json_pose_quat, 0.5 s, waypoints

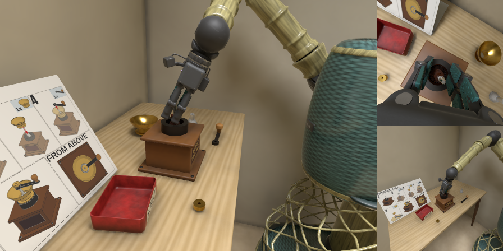R 656 161 165, 42 3 -91, 5 -100 -1, 42. Camera 558 778 388, 8 -92 -39, -99 -10 3
{"arm": {"position": [0.656, 0.161, 0.165], "rotation": [0.008, -0.976, -0.025, -0.216], "gripper": 0.042}}

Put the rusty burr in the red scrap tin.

{"arm": {"rotation": [0.007, -0.976, -0.026, -0.215], "gripper": 0.011}}
